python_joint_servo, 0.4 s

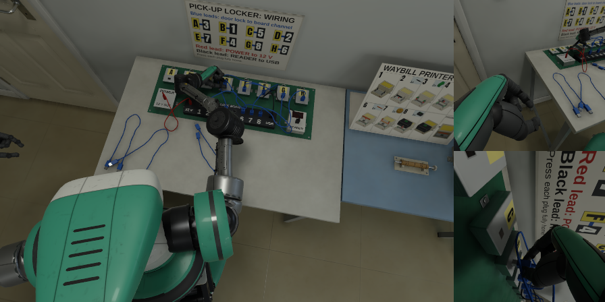R joints 101 17 -124 55 48 -86 57, 664 -330 55, -25 -76 -61, 92 -39 10, 1, tips 14 34 125, 16 55 126, 6 45 63, -10 42 56, -22 42 51. L joints 75 98 -64 88 144 -74 -26, 424 431 215, -19 -58 -79, -92 38 -6, 9, tips 15 -29 124, 15 -64 126, 7 -43 74, -10 -40 66, -21 -39 59. Torso joints 208. Base. Camera 12 -231 1061, 31 -6 -95, -17 -98 0
right.servo_j([1.756, 0.303, -2.170, 0.955, 0.842, -1.508, 1.001])
right.gripper.move(0.001)
right.move_thumb(0.014, 0.034, 0.125)
right.move_index(0.016, 0.055, 0.126)
right.move_middle(0.006, 0.045, 0.063)
right.move_ring(-0.010, 0.042, 0.056)
right.move_little(-0.022, 0.042, 0.051)
left.servo_j([1.309, 1.713, -1.109, 1.543, 2.510, -1.296, -0.449])
left.gripper.move(0.009)
left.move_thumb(0.015, -0.029, 0.124)
left.move_index(0.015, -0.064, 0.126)
left.move_middle(0.007, -0.043, 0.074)
left.move_ring(-0.010, -0.040, 0.066)
left.move_little(-0.021, -0.039, 0.059)
torso.move(0.208)
base.move(0.000, 0.000, 0.000)

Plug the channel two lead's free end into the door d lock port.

right.servo_j([1.754, 0.306, -2.172, 0.960, 0.841, -1.507, 1.006])
right.move_thumb(0.018, 0.061, 0.114)
right.move_index(0.021, 0.028, 0.113)
right.move_ring(-0.011, 0.042, 0.056)
right.move_little(-0.021, 0.041, 0.052)
left.servo_j([1.310, 1.712, -1.108, 1.543, 2.509, -1.297, -0.447])
left.move_index(0.016, -0.064, 0.126)
